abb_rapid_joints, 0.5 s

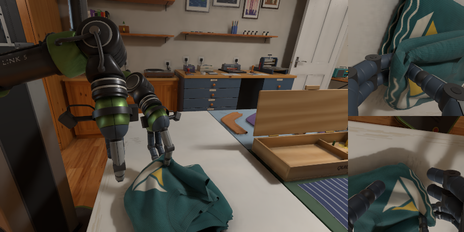R joints -29 -10 115 -32 -99 -105, 378 -101 128, -9 11 -99, -60 79 14, 52, tips 0 -35 146, 12 34 147, -12 34 147. L joints -23 -16 101 41 -26 134, 451 8 71, 33 -29 -90, 67 -59 44, 10, tips 0 5 144, 12 -19 146, -12 -24 146. Torso joints 738. Base. Camera 569 -366 362, -23 90 -37, 96 26 3
T_ROB_R: MoveAbsJ [-28.9,-10.0,115.5,-32.0,-98.7,-105.4], vmax, fine, tool0;
T_ROB_R: g_MoveTo 52.0;
T_ROB_R: Set_thumb [0.0,-35.2,145.6];
T_ROB_R: Set_index [11.5,34.0,146.6];
T_ROB_R: Set_middle [-11.5,33.9,146.8];
T_ROB_L: MoveAbsJ [-23.0,-16.0,100.8,41.4,-25.8,133.9], vmax, fine, tool0;
T_ROB_L: g_MoveTo 9.5;
T_ROB_L: Set_thumb [0.0,5.3,143.8];
T_ROB_L: Set_index [11.5,-19.0,145.8];
T_ROB_L: Set_middle [-11.5,-23.7,145.6];
Set_torso [738.3];
Set_base [0.0,0.0,0.0];

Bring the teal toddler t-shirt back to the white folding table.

T_ROB_R: g_MoveTo 52.6;
T_ROB_R: Set_thumb [0.0,-35.5,145.6];
T_ROB_R: Set_index [11.5,34.4,146.6];
T_ROB_R: Set_middle [-11.5,34.3,146.9];
T_ROB_L: MoveAbsJ [-19.7,-16.0,102.3,46.9,-29.6,127.5], vmax, fine, tool0;
T_ROB_L: g_MoveTo 0.0;
T_ROB_L: Set_thumb [0.0,0.3,141.8];
T_ROB_L: Set_index [11.5,-12.8,144.8];
T_ROB_L: Set_middle [-11.5,-20.4,144.7];
